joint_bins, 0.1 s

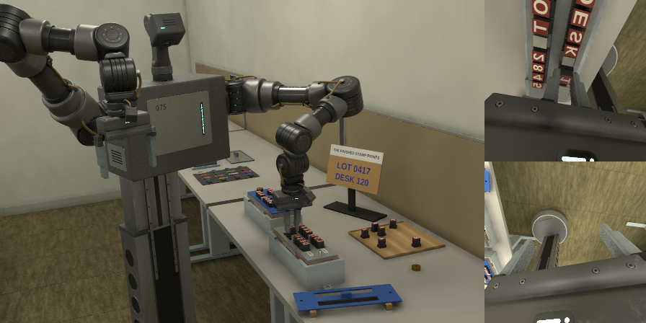R joints -28 140 48 121 -70 39 161, 421 -319 429, 0 0 -100, 0 -100 0, 110. L joints 93 27 -115 123 -71 -3 -16, 384 202 118, -12 4 -99, -35 -94 0, 18. Torso joints 836. Base. Camera 1559 -852 750, -77 58 -26, 61 79 -6

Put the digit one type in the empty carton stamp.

128 128 128 128 128 128 128 255 127 128 128 127 128 127 127 24 128 128 128 128
